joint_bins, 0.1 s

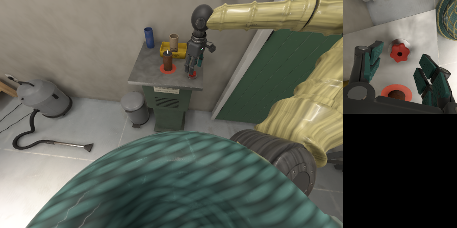R joints 130 69 50 124 100 81 -159, 588 -361 946, 1 0 -100, -48 88 -1, 70. Torso joints 580. Base. Head -23 60. Camera 112 -27 1411, 46 -19 -87, -39 -92 0

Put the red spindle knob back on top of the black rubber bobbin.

125 128 126 128 125 124 129 159 128 128 128 128 128 128
